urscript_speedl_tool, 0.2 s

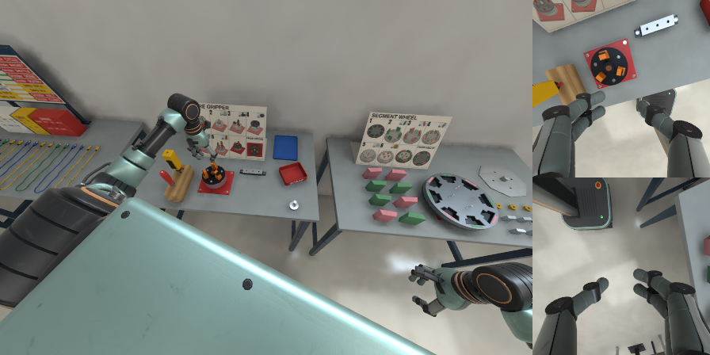R 439 607 17, 0 100 0, 43 0 90, 34, tips 0 -26 146, 12 25 147, -12 25 147. L -251 568 481, 0 100 0, 90 0 -43, 44, tips 0 31 145, 12 -30 147, -12 -30 147. Base. Camera 830, 0 83 56, 100 0 0

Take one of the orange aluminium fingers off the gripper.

speedl(in_tool([0.001, 0.003, 0.000, 0.00, 0.00, 0.00]), a=5) # right
rq_move(187) # right
set_thumb([0.000, 0.000, 0.000]) # right
set_index([0.000, 0.000, 0.000]) # right
set_middle([0.000, 0.000, 0.000]) # right
speedl(in_tool([0.002, -0.001, 0.001, 0.00, 0.00, 0.00]), a=5) # left
rq_move(166) # left
set_thumb([0.000, 0.000, 0.000]) # left
set_index([0.000, 0.000, 0.000]) # left
set_middle([0.000, 0.000, 0.000]) # left
set_base([-0.049, 0.035, -0.31])
